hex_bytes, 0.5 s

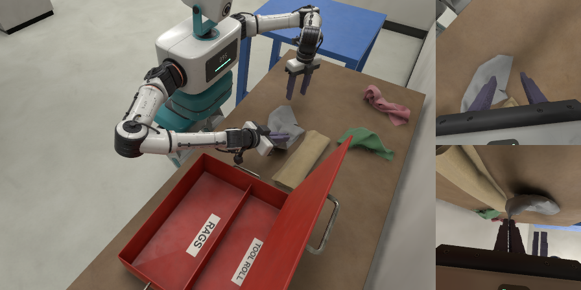R 248 803 720, 77 46 45, -50 0 86, 3. L 328 796 956, 1 100 -1, 90 0 44, 60. Base. Camera 904, 0 76 65, 100 -1 0

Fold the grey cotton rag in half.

800800800800800800FC65CC58C9AC7FC8369428D6800800800
